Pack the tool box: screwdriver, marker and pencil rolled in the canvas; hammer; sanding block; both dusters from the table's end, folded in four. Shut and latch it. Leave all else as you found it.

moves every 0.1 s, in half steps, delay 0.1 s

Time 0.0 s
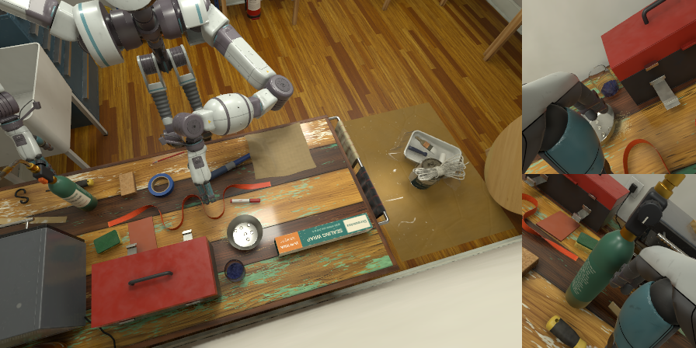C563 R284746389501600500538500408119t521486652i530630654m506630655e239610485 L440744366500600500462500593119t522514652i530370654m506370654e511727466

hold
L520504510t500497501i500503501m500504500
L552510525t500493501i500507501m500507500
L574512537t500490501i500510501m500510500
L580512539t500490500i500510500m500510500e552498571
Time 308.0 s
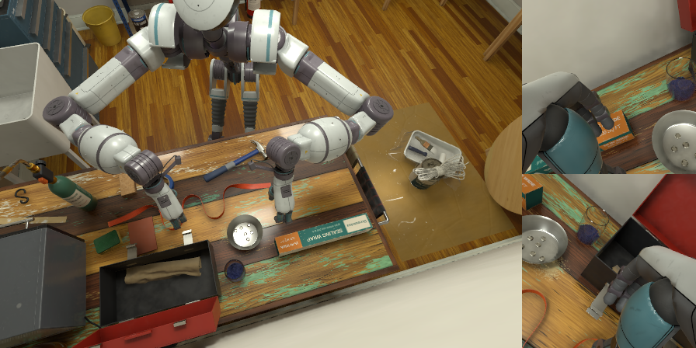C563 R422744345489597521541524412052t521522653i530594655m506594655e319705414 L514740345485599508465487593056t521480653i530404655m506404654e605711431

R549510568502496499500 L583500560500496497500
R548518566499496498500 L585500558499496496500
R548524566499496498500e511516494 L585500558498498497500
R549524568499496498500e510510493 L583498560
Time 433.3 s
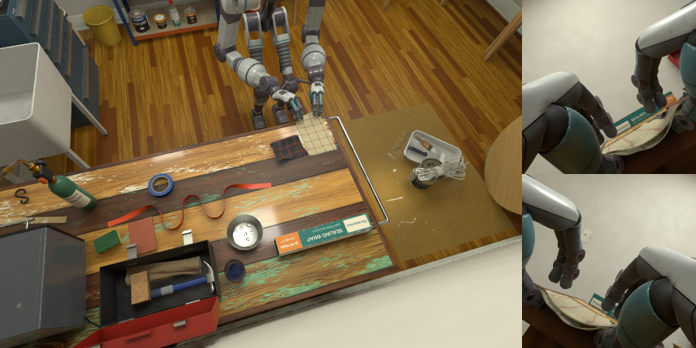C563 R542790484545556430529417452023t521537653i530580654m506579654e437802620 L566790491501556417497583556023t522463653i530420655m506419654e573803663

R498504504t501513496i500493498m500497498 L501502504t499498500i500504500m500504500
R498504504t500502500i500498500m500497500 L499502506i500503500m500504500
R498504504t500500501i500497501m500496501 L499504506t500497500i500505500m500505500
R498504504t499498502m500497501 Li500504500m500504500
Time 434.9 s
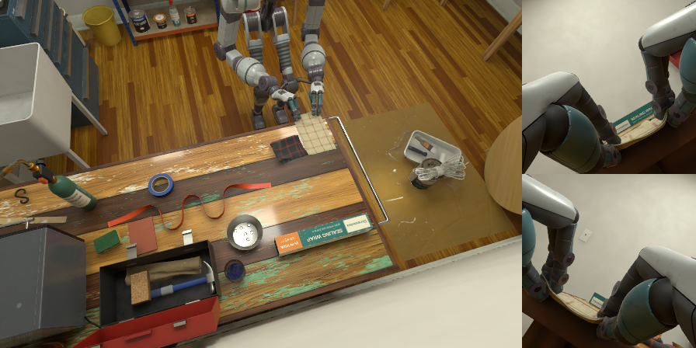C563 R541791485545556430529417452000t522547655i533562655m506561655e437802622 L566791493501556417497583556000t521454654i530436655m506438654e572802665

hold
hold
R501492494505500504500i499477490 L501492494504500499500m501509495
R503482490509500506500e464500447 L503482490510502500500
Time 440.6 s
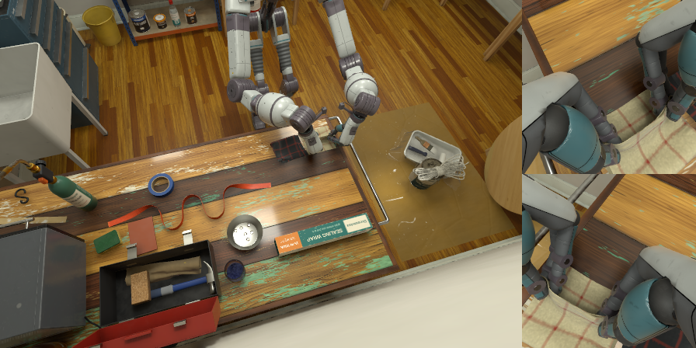C563 R558784441506581558540551424000t521548654i531563655m505560654e469767506 L582784449463581546492449585000t521453654i531437655m506440654e615769552

R502514486512500503500e509480483 L505514486511498504500e501482482
R505510486510500503500 L506512488511498504500e507480482
R502508493506500501500 Le506488491
R500502497 L502502499
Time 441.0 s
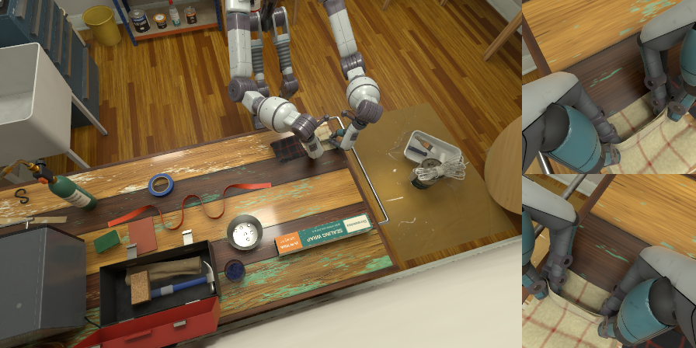C563 R559787439504577564539558429000t521548654i531564655m505560654e472764503 L583786447461577551493442581000t521453654i531437655m506440654e615765549

hold
hold
hold
R499500496 L505500496
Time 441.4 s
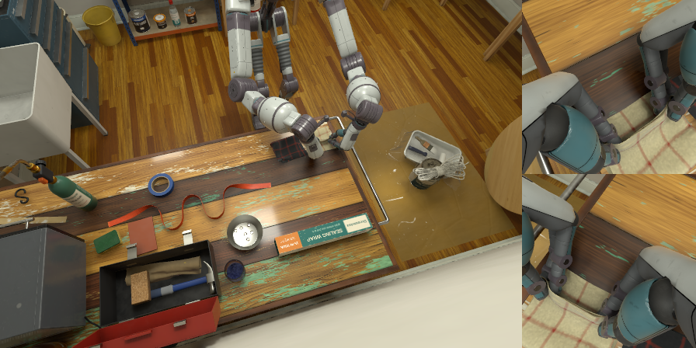C563 R558786439504577564539558428000t521548654i531564655m505560654e472764503 L583786447461577550493443582000t521453654i531437655m506440654e615765549

R498498494t504534486i498478490m502491495 L506498495
R496496495t503524490i498485494m502496497 L503496498t503477491i498514494m500503497
R498496497t502506496i499500498m501507499 L503496500t501493497i499499499m500493500
Rt501493499i500510500m500513500 L503496500t500505499i499487501m500486501
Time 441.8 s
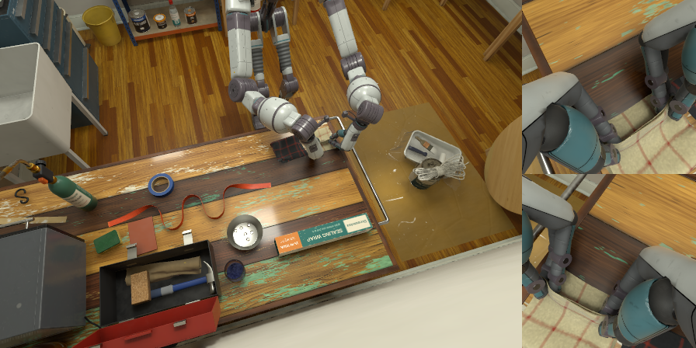C563 R558786438504577564539557428000t521549654i530566656m506563654e472763503 L583786446461577550493443582000t521452653i530435655m505437653e615765548

Rt500502500i500499499m500502501 Lt500498500i500498499m500496501
R501500494t500499501i500500499m500501501e497492492 L504500495t500502501i500498499m500497501
R503500488t500497500i500502499m500502500e495484486 L503500488t500504500i500497499m500497500
R505500484t500492499i500508499m500508499e495480484 L504500482t500507500i500493500m500493500
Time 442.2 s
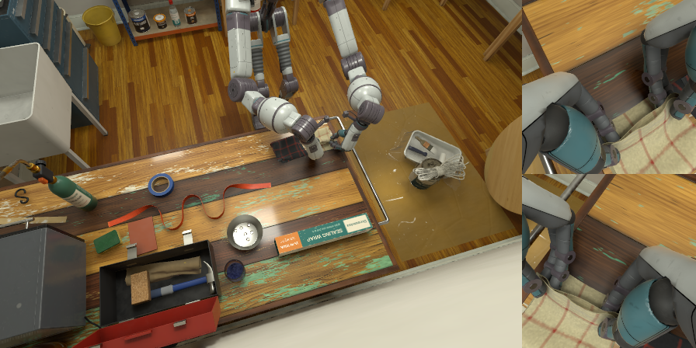C563 R559786437504577564539558428002t521547653i530569654m506569655e471761501 L584786445461577550493443582004t521454653i530429654m506429654e615764547

R505500484t500492500i500508500e496480485 L504500482t500506500
R505502484t500495500m500504500 L505500484e506482488
R505500484 L506502485e510482490
R507498480t500498500i500502500m500502500 L507498480t500503500i500498500m500498500e506480485
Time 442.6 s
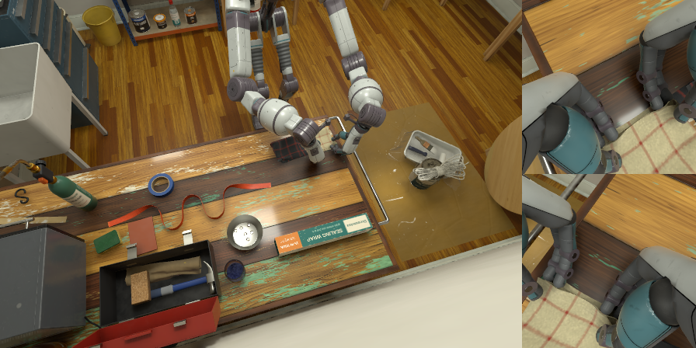C563 R560786433504577564539558429016t521540653i530577654m506576654e472757499 L585786441461577551493443582015t521460653i530424655m505424655e616760544

R508496474 L508496474500500500500
R507494472m500502500 L507494472t500502500m500498500e507470480
R508490474497500500500t500498500i500502500m500502500e505474484 L506490475499500498500i500499500e518468484
R503472485490500497500t500495500i500505500m500505500e486482488 L509470486489500496500t500504500i500496500m500496500e523482500
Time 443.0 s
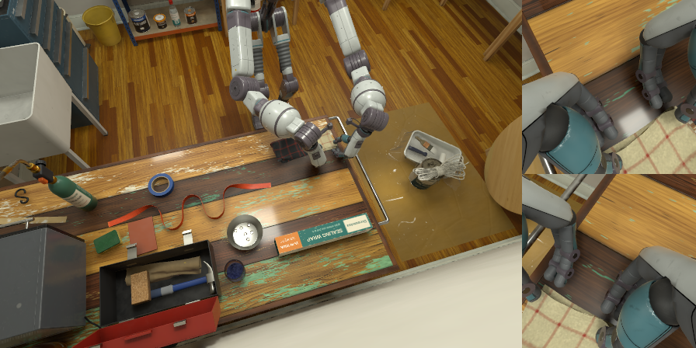C563 R561785427504577564540557428020t521538653i530579654m506578654e475753495 L586784436462577551493442581020t521462653i530422655m505422655e617754540

R498450494482500496500t500495500m500505500 L508450494481500495500t500505500i500495500m500495500e524498515
R496438498477500493500 L506440501478500494500
R496444498480500493500 L504444502481500495500
R499466498489500496500 L503466500488500497500
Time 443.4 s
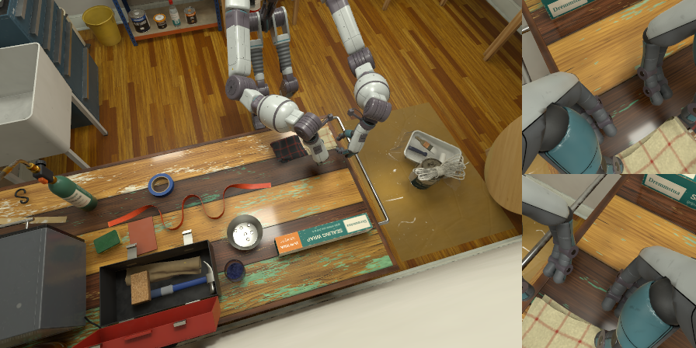C563 R561773426507585552542544421029t521533653i530583654m506583654e469752495 L588773435465585539491455589029t521467653i530417655m505417655e622754543

hold
R500502497500500500500
R499502498
hold
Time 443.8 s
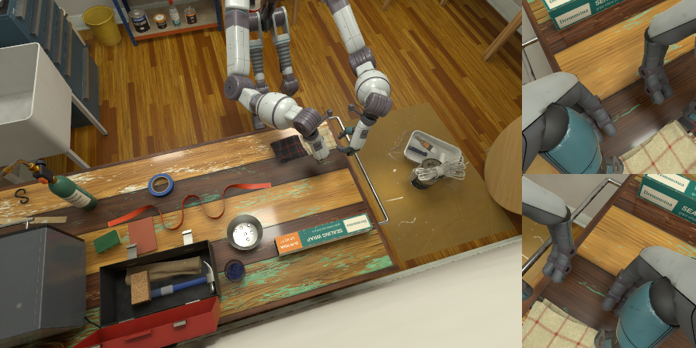C563 R561772425508586550542543420030t521533653i530583654m506583654e468752495 L588772434465586537491457590030t521467653i530417655m505417655e623754544

hold
L498500501
L498500501
hold
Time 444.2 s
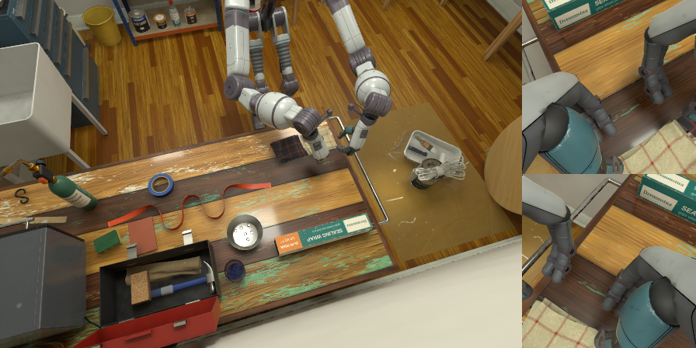C563 R561772426508586550542543420030t521533653i530583654m506583654e468752495 L588772434465586538491457590030t521467653i530417655m505417655e623754544

hold
R486500505489502499500t500502500m500499500 L490500507488498494500t501497500i500502500m500502500
R473502511476502495500t500506500i500496500m500496500 L481502515479498489500t501494500i500505500m500505500
R467502516471502495500i500493500 L477502520475498487500i500505500m500505500
R468500514472502496500t500504500i500496500m500495500 L479500519473498488500t500496500i500506500m500505500
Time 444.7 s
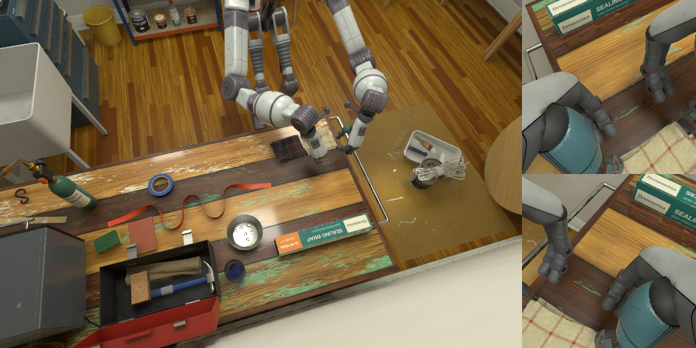C563 R557773426510591540542533415024t521537653i530581654m506581654e459758499 L586772436470591528488467594022t522463653i530420655m505420655e625760550

R470504513472502496500t500504500i500496500m500495500 L479504519474498489500t500496500m500505500
R470506513472502496500i500497500m500495500 L478506517476498488500t500497499i500503499m500502499
R468504514474502495500t501505498i500496499m500499499 L478506517476498488500t501488496i499508497m501504498
R468504514474502495500t501500500i501500500m500499500 L478504517474498489500t500499500i500501500m500501500
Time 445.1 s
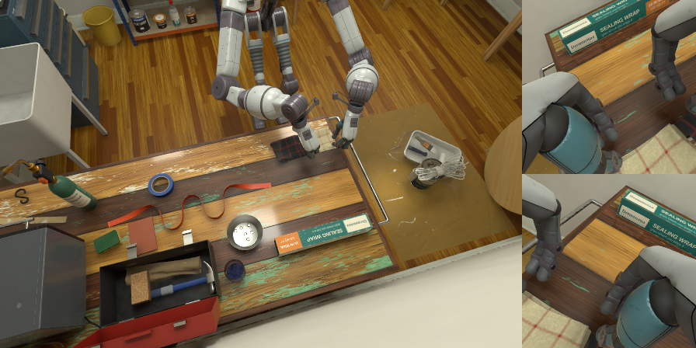C563 R551773429513597519541512409013t521541653i530575654m506575654e447765506 L581773439478597508484488598012t522458653i530426654m506425654e627767559

R468506514474502495500t500503500i500499500m500499500 L478504517474498489500t500496499i500503499m500502500
R470506513472502496500t501511497i500493498m500495499 L479506519475498487500t501489497i500508498m500504499
R469506512472502496500t502522492i499486495m500493497 L479506519475500487500t499504501i500497501m500499500
R468506514472502496500t500497501i500502501m500501501 L478506517476498488500m500498501
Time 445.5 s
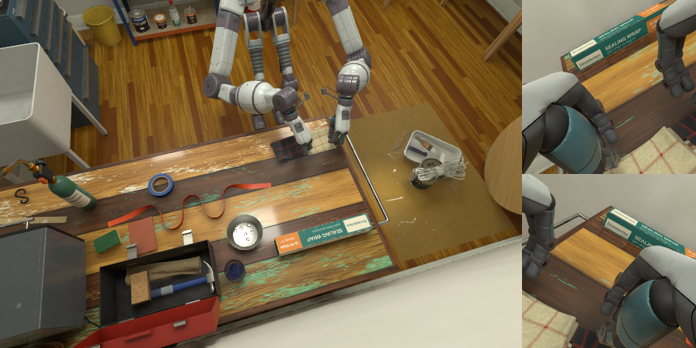C563 R544774431517599498539491408001t522550651i530570653m506572653e434770515 L577774442487599489482509598000t523449650i530433652m506429653e627774568

R468506514472502496500t499489504 L478506517476498488500e502524539
R468506514472502496500 L478506517475498487500t500503501e500524540
R470506513474500495500 L479506516473498488500e496526541
R470508513474502495500 L478508517474498489500
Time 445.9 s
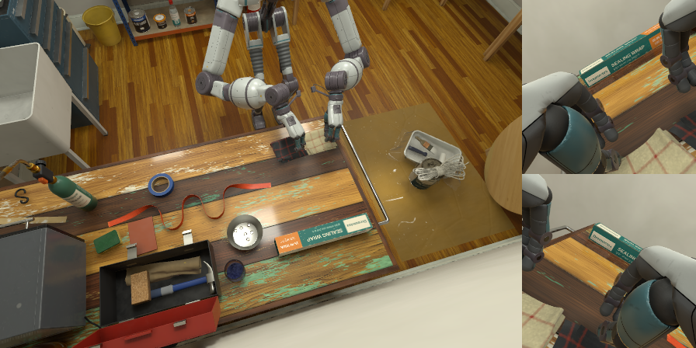C563 R537775433519595477537471412010t522543653i530574654m506574655e423775525 L573775445497595470483529594012t521458653i530426654m506426654e627779577

R470508513472502496500t500499500e453518554 L478508517476498488500
R470510513473502498500e457516553 L479510519476498488500
R479520516483500498500e471516545 L485520519484500492500
R490532520e482514536 L490532520
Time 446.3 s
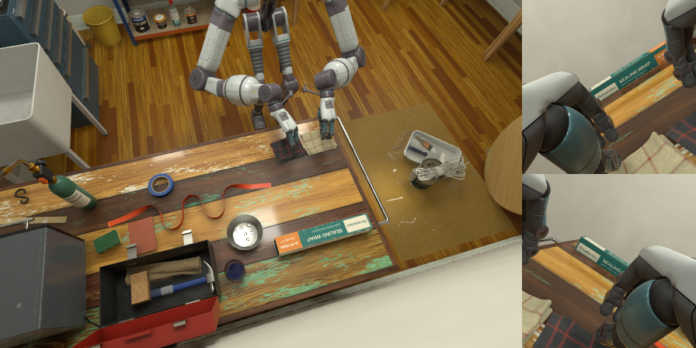C563 R530776435521588459535453419012t522542653i530574654m506574655e415779536 L569776448505588453485547587012t521458653i530426654m506426654e625785586

R493536520e487512530 L495536519
R495536519e491512527 L495534519
R497530512e495510519 L495530514
R498524504e499506511 L499522506
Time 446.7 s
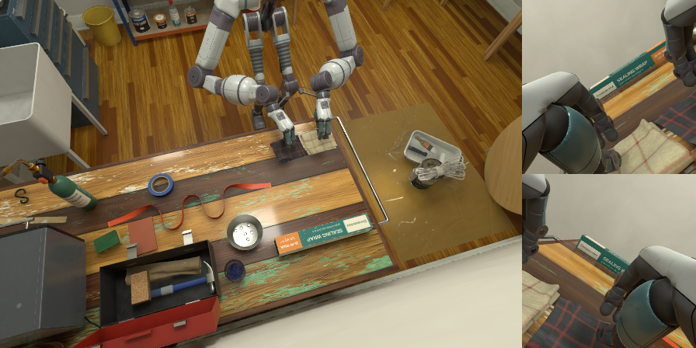C563 R529784439522588458535453419012t522542653i530574654m506574655e413781542 L567783452505588452485548587012t521458653i530426654m506426654e624788591

R500520500e502504509 L500522500
R500520500e502504509 L500522500
R500514500e501504504 L500512500
Re500502500
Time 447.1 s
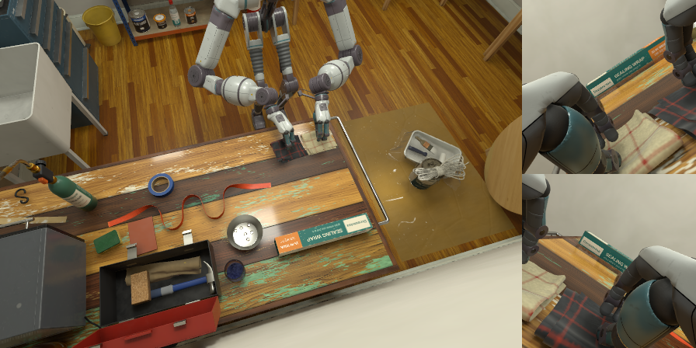C563 R529788439522588458535453419011t522543653i530574654m506574655e413782544 L567788453505588452485548587011t521457653i530426654m506426654e624788593

hold
Lt500502501
R500502500t500498500 L500502500
R496502511 L497502510t500503501
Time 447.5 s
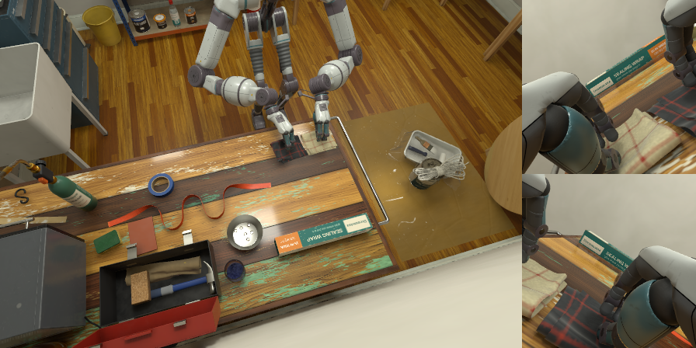C563 R529788440522588458535453419011t522543653i530574654m506574655e413782544 L567787453505588453485548587010t521457653i530426654m506426654e624788593

R493502520t499497500 L493502520
R492500526 L492502526t500504501
R492500529t499496501 L492502526t500504501
R492502529 L492502526t500505501
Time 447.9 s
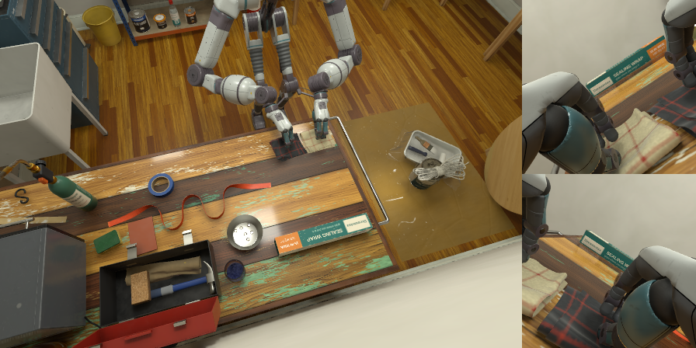C563 R528788444522588458535452419011t521542653i530574654m506574655e410783547 L566788457505588452485548587010t522456653i530426654m506426654e624790596

R492502526t500497501 L491502527
R492502526t500496501 L491502527
R492502526 L489504526e502502516
R492502526 L491504524t499505501e504500515
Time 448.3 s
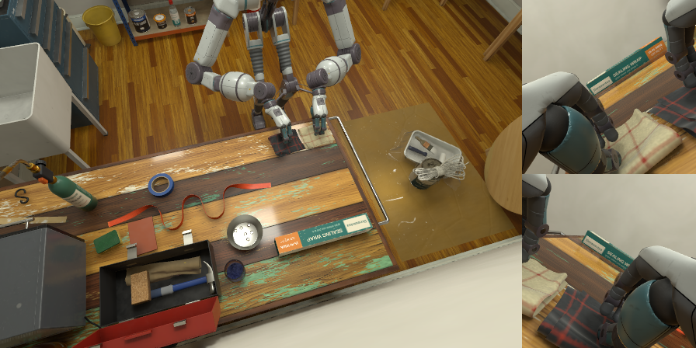C563 R526788450522588458535452419011t521542653i530574654m506574655e408783552 L564787463505588452485548587011t522457653i530426654m506426654e624791600

R491502527t500496501 L492502526
R491502527e484498515 L492502526
R492502526e484498515 L492504526
R492502526e488498517 L492504526t500505501
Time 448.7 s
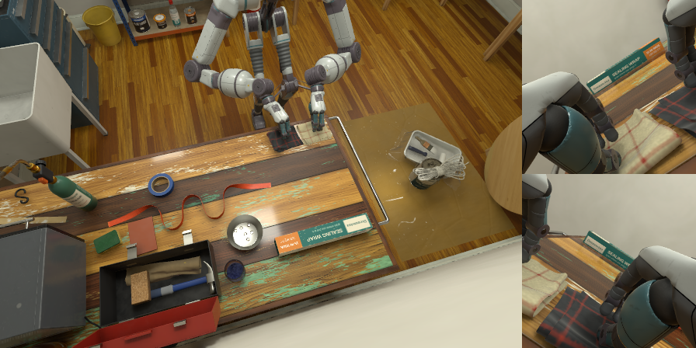C563 R524788456522588458535452419012t521542653i530574654m506574655e404783555 L562787468505588452485548587011t521458653i530426654m506426654e624792604

R492502526e487498520 L492502526
R491504527t500497501e487500520 L491504527
R491502527e487500520 L492504526t500505501
R492502526e487500520 L492502526
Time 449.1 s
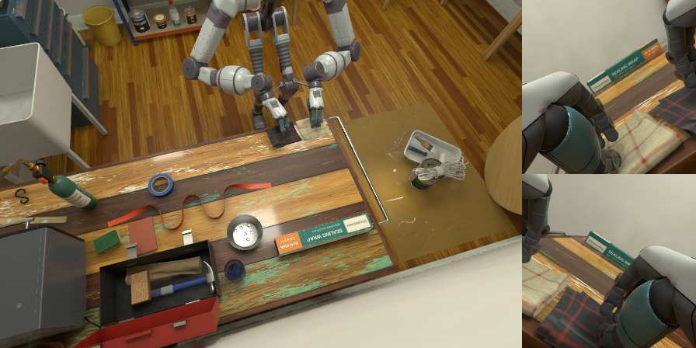C563 R522788462522588458535452419011t521542653i530574654m506574655e402783560 L561788474505588452485548587011t521457653i530426654m506426654e624792608

R494502525e489498519 L491502524
R497502515e493498510 L494504515t500505501
Rt500496501e498500504
hold
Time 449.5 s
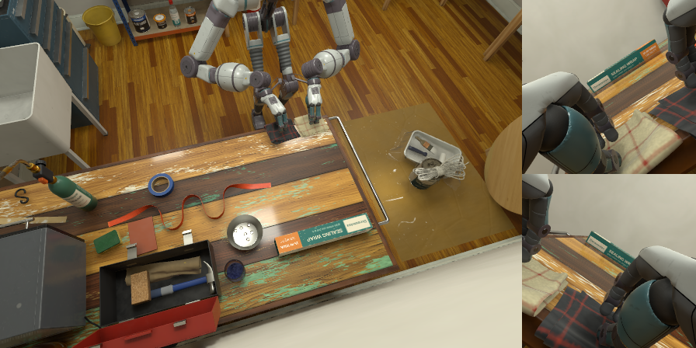C563 R521788466522588458535452419012t521542653i530574654m506574655e400782562 L560787478505588452485548586012t521459653i530426654m506426654e624793611

Rt501496501
hold
R500500500t501494501i500502500m500502500 L500502500t500507501i500498500m500497500
R503488498t500490501i500505500m500505500 L500488497t500511501i500494500m500494500
R504472495t500485501i500508500m500508500 L498474494t500516501i500492500m500491500
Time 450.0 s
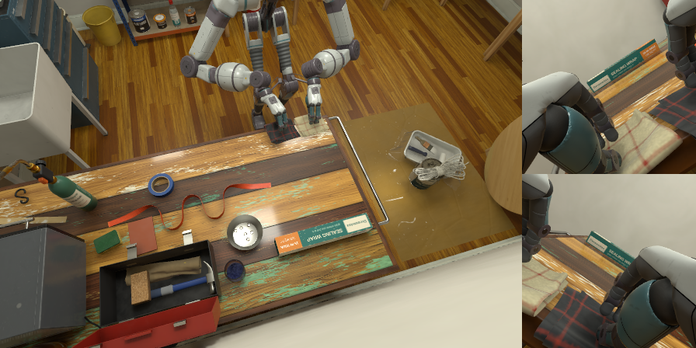C563 R521787466522588458535453419015t522540654i530575654m506575655e400782562 L560787478505588453485548587015t522460653i530424654m506424654e624792610

R505464494t500489500i500507500m500507500 L497464492
R503464498497502500500t500503499i500500501m500501500 L498464497499500498500t500498499i500499500m500499500
R496474518490502497500t500504499i500501500m500501500e495502516 L495474516490498497500t500496499i500498500m500499500e500502510
R489486539482502493500t500500499i500504500m500504500e483508556 L488484537481496495500t500499499i500495500m500495500e496510544
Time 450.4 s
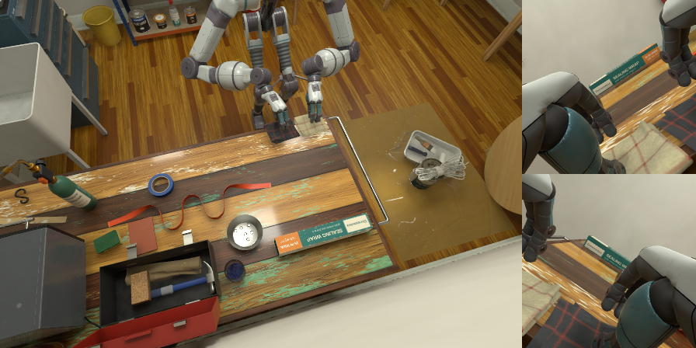C563 R522780466522587456534451420030t522531654i530581655m506582655e401782560 L559780477506587451485549586032t521470654i530418654m506418654e623792608

R486490548477502493500t500494500i500508500m500508500e482516582 L485490549477496493500t500506500i500491500m500491500e490514563
R486490551476504491500t500491500i500510500m500510500e489518591 L483490551475496494500t500509500i500490500m500490500e488514567
R486492548476504491500t500490500i500511500m500511500 L485494547475498494500t500510500i500490500m500490500e487512568
R488498544477504493500t500501500i500499500m500499500 L486498544477498493500t500501500i500501500m500501500e485510569
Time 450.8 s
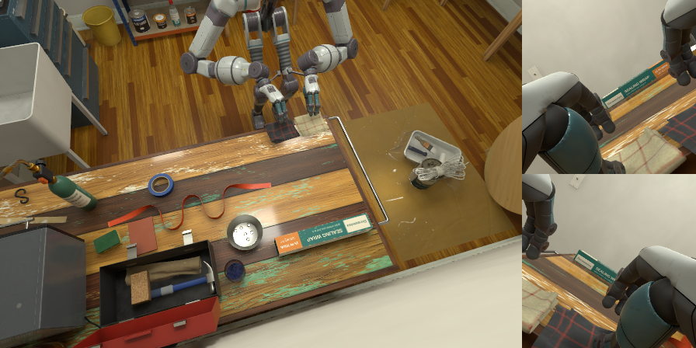C563 R519777475526578442529437428045t522525653i530591655m506591655e397785579 L556777487511577438485563576048t521476653i530408655m506408654e621795622

R490514536477502493500t500501500i500499500m500499500 L490514536477496493500t500501500i500501500m501500500e485508569
R492532526476502491500t500498500i500502500m500502500 L492532526475498494500t500503500i500497500m500497500
R494542522474502489500t500492500i500507500m500507500 L493544520475498494500t500505500i500494500m500494500
R496546518476502491500 L495546519475498494500
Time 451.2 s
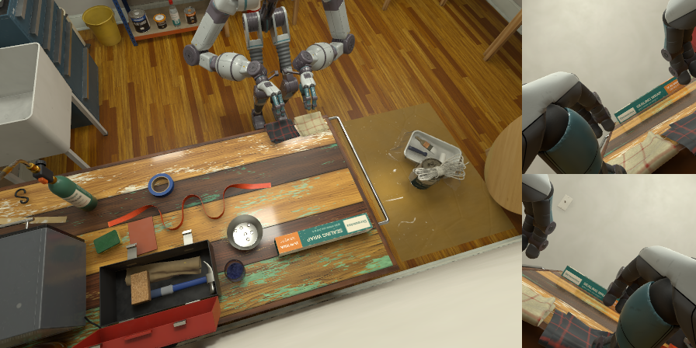C563 R517780482529565429524424440050t522523653i530594655m506594655e403790604 L555780493515565425487576563055t521480653i530405655m506404654e618797636

R500556503t500496500 L498554504e491500534
R505562486 L503558485
R508542471 L508540468
R509516466500500500500 L510516467500500500500
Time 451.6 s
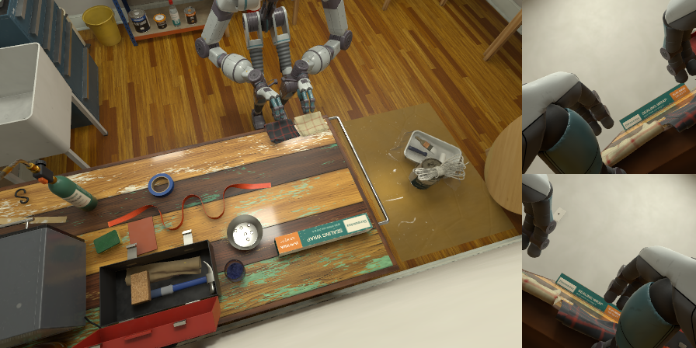C563 R517791481530558424521418447060t522518653i530598655m506598655e415795617 L555791493517558420488582556060t521482653i530402655m506402654e616797640

R510500467 L511500469
R509498473t500503500i500498500m500498500e498506461 L509498473t500497500i500502500m500502500
R503494485t500506500i500494500m500495500e494500472 L505496484t500493500i500505500m500505500
R499492496t500506500m500495500e490496487 L500492497m500505500
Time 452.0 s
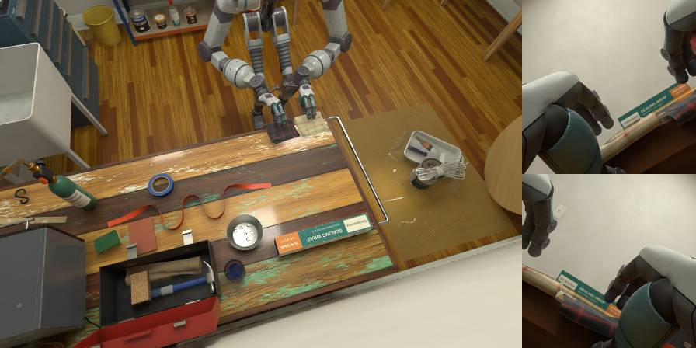C563 R519792474530557424521418447057t522519653i530597655m506597655e415796609 L557791486517557420488582556057t521480653i530403655m506403654e616797635

R498490504t500505500i500495500m500495500e492496496 L499490506i500505500m500505500
R499490506t500506499i500495499m500498499e493498498 L499492506t500498500i500502500m500501500
R500494503t499500500i500499500m500499500e494498499 L500494503t501489498i500508499m500504499
Rt499500500m500499500e497500500 Lt500501500i500501500m500501500
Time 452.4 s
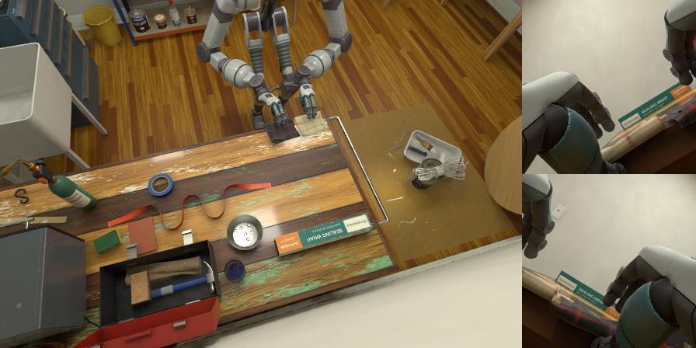C563 R519790475530557424521418447043t522526653i530589654m506591654e413795609 L557790487517557420488582556046t521475653i530409655m506408654e616797636

Rt500499500 Lt500493499i500506499m500504499
Lt499505501i500497501m500500501
hold
hold
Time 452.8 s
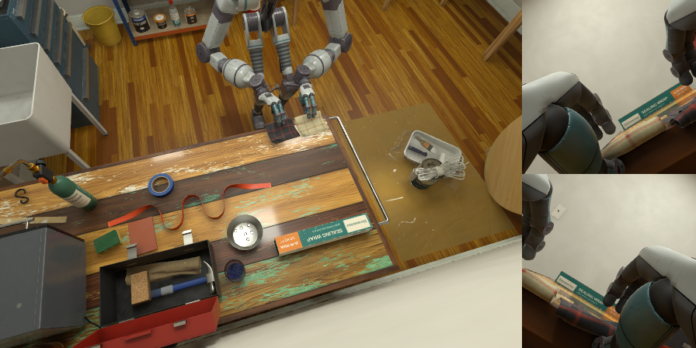C563 R519790475530557424521418447045t521525653i530590655m506591654e413795609 L557789487517557420488582556041t521472653i530411655m506410654e616797636

Li500499500
Rt500501500i500497500m500498500 L500500500499500498500t500497500i500503500m500502500
R500502503t500504500i500494500m500495500 L500502503493500498500t501494500i500507500m500506500
R498502504i500494500m500495500 L499504508485500497500
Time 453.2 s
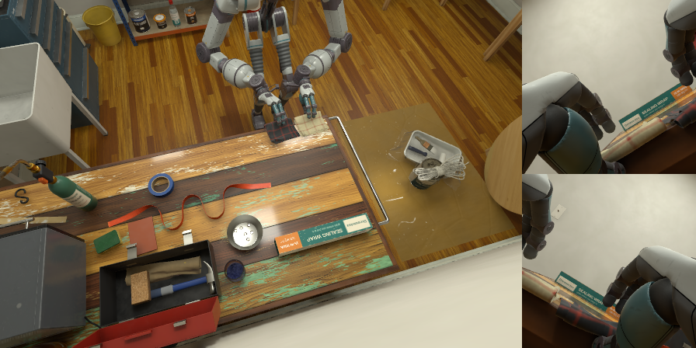C563 R519790475530557424521418447041t521527653i530587655m506588654e413795609 L557789487517555419489583554039t521472653i530413655m506412655e616797636

R496502505t500504500i500495500m500495500 L499504511481500495500t500495500i500505500m500506500
R498502504t500505500i500495500m500494500 L496504511484500495500t500498499i500503499m500502499
R498502504t500507500i500494500 L496506508490500497500t501489498i500509498m500504499
R498502504t500509500i500494500m500495500 Lt500498500i500504500m500503500
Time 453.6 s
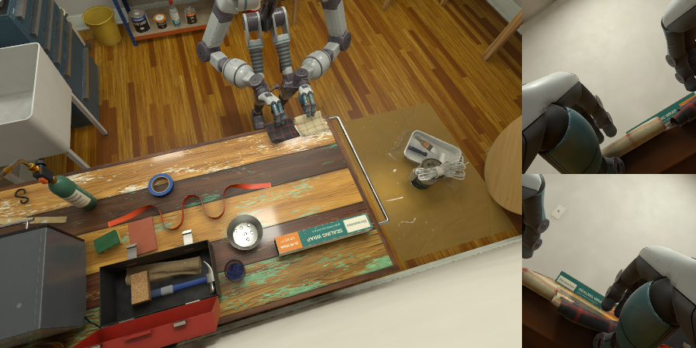C563 R518790476530557424521418447027t522533653i530580655m506581654e413795610 L556790489519545413492589545026t522465652i530420654m506417654e615797640

R499504506t500503500i500495500m500495500 L501502502t499498501i500503501m500504501
R499504506t500503500i500495499m500495500 L500504503t499500501i500503501m500504500
R498504504t500503500i500493499m500495500 L499504506t500497500i500505500m500505500
R498504504t500504500m500495500 L500504503t500495500i500506500m500506500
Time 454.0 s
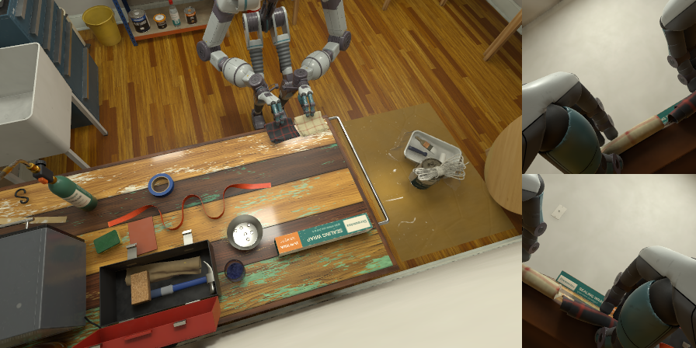C563 R518791477530557424521418447015t522538653i530573654m506575655e414795612 L556791490519545413492589544018t521463653i530425655m506423655e615797640

R498504504t500504500i500496500m500495500 L500504503t500495500i500506500m500505500
R498504504t500504500i500496500m500495500 L500504503t500496500i500506500m500506500
Rt500504500i500496500m500495500 L500504503t500495500i500507500m500506500
Rt499504500i500496500m500495500 Lt500495500i500507500m500506500
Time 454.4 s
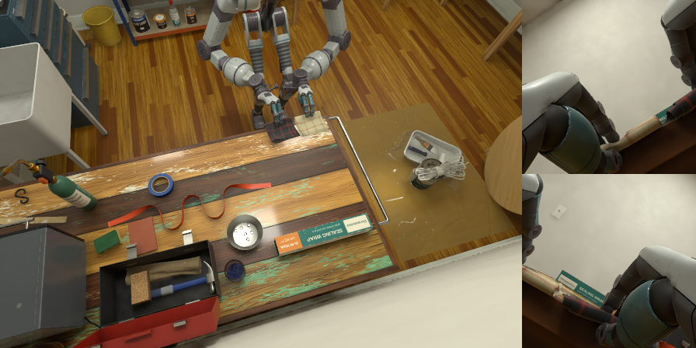C563 R517792478530557424521418447005t522543653i530568654m506569655e414795614 L556791490519545413492589544006t522458653i530432656m506430655e615797641

Rt499505500i500496500m500495500 Lt500495500i500508499m500506500
Rt500505500i500495500m500494500 Lt500494499m500506499
Rt500506499i500494499m500494499 Lt499493499m500506499
Rt500504499i500497499m500498499 Lt500489497i499508497m500504498
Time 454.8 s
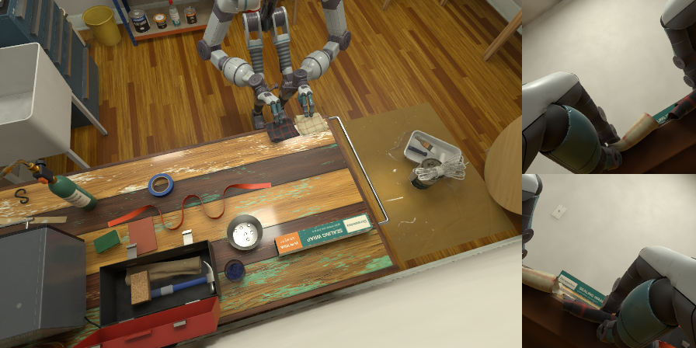C563 R517791478530557424521418447001t521544654i530565656m506565656e414795614 L556791490519545413492589544000t522457654i530437655m506436655e615797641

Rt502516495i499490496m501494497 Lt502478492i499515494m500507496
Rt503527491i499483493m501491495 Lt503467487i498522490m501510494
Rt504533487i499478491m501488494 Lt503466486i498522490
hold
Ri499478490
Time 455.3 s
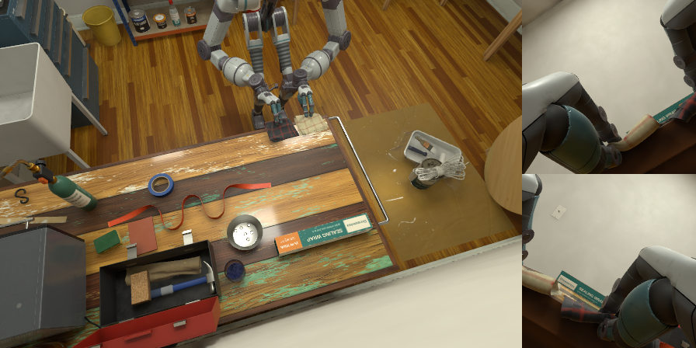C563 R517791478530557424521418447000t520546654i528565655m506563655e414795614 L556791490519545413492589544000t522455654i532436655m506438654e615797641

Ri501478490m501489494 Lt503468487
Rt505533486
R500500497 L502498499503500500500
R500490493507500502500t503532487 L504490495510500503500e506498491
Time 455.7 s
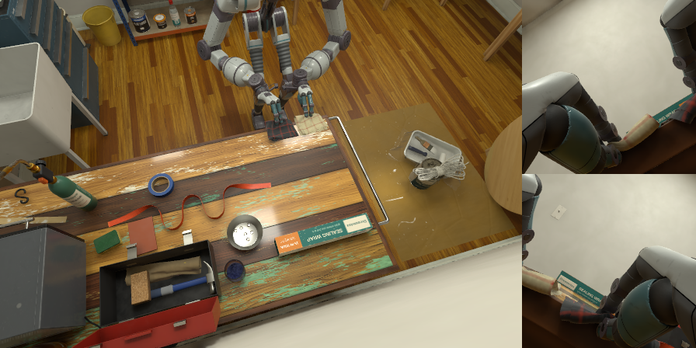C563 R517791478530557424521418447000t522546654i533564655m507562654e414795614 L556791490519545413492589545000t522455654i531436655m506438654e615797641

R500482490512500503500 L506480491516500505500
R500480487515500503500 L506476488519500505500
R501478489516500505500 L504476489519500505500
R500476490515500506500e461476419 L506476491519500505500
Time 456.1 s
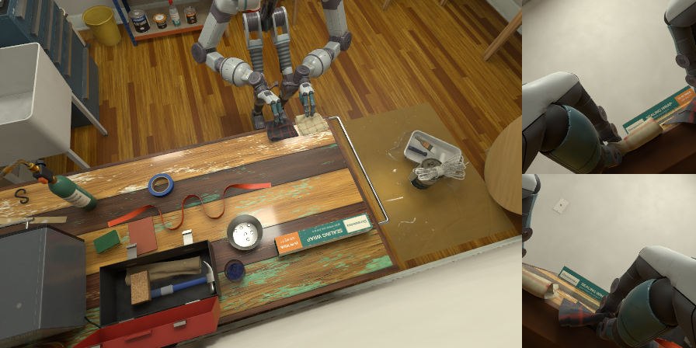C563 R517788476529564429523423440000t522546654i533564655m507561654e404791598 L557788489517556419489583555000t522455654i531436655m506438654e616797637

R500474490515500506500e466476420 L507474487519500505500
R501472482518500507500 L511468481520500507500
R503466475520500507500 L513464477523502507500
R502462473522500509500 L513462477525502506500
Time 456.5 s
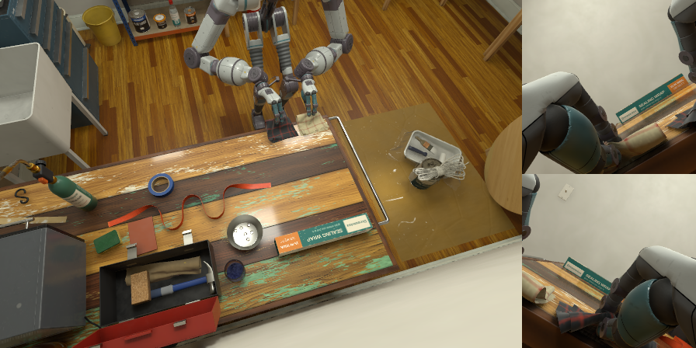C563 R518782473526574437526432431000t522546654i533564655m507561654e399786580 L559782486514568428485573567000t522455654i531436655m506438654e619796627

R502462473522500509500 L516462478525500506500e521486426
R503462475522500509500 L515462476526500508500
R502462473520498507500 L515462476526502508500
R502462473520498507500e510472411 L513462477525502506500
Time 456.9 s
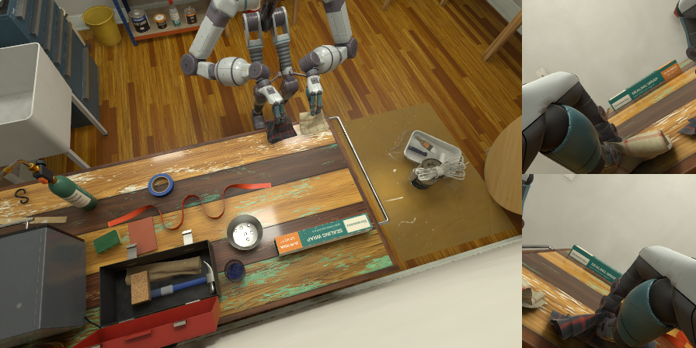C563 R518775468521584450530446421000t522547654i533564655m507561654e400782560 L562775481510581442483558579000t522455654i531437655m506438654e622793611

R502462473520500507500e517474414 L515462476523500507500
R503464470519500508500e525476421 L515464473523500507500
R504464469519500508500e527476427 L517464472522500506500
R504466469520500507500 L517466472519500505500
